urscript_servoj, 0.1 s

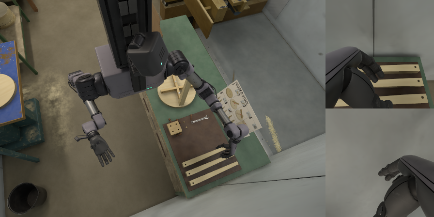R joints -50 15 135 0 25 -172, 310 -285 1429, 53 17 83, 81 18 -56, 96, tips 15 -12 123, 26 105 124, 5 106 125, -16 106 122, -40 102 103. L joints 11 35 86 55 -77 28, 490 410 1150, -21 -59 -78, -88 -24 42, 44, tips 15 -17 124, 23 -76 125, 5 -77 125, -13 -77 121, -34 -77 109. Torso joints 793. Base. Camera 562 -95 2409, -36 19 -92, 35 94 5
servoj([-0.8714, 0.2640, 2.3505, 0.0013, 0.4437, -3.0072]) # right
rq_move(0) # right
set_thumb([0.015, -0.012, 0.123]) # right
set_index([0.026, 0.105, 0.124]) # right
set_middle([0.005, 0.106, 0.125]) # right
set_ring([-0.016, 0.106, 0.122]) # right
set_little([-0.040, 0.102, 0.103]) # right
servoj([0.1950, 0.6121, 1.4925, 0.9599, -1.3421, 0.4883]) # left
rq_move(137) # left
set_thumb([0.015, -0.017, 0.124]) # left
set_index([0.023, -0.076, 0.125]) # left
set_middle([0.005, -0.077, 0.125]) # left
set_ring([-0.013, -0.077, 0.121]) # left
set_little([-0.034, -0.077, 0.109]) # left
set_torso([0.793])
set_base([0.000, 0.000, 0.0000])

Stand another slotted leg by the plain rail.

servoj([-0.8720, 0.2657, 2.3504, 0.0016, 0.4442, -3.0078]) # right
servoj([0.3103, 0.5500, 1.3690, 0.9834, -1.2302, 0.2025]) # left
rq_move(138) # left
set_index([0.023, -0.077, 0.125]) # left
set_ring([-0.014, -0.076, 0.121]) # left
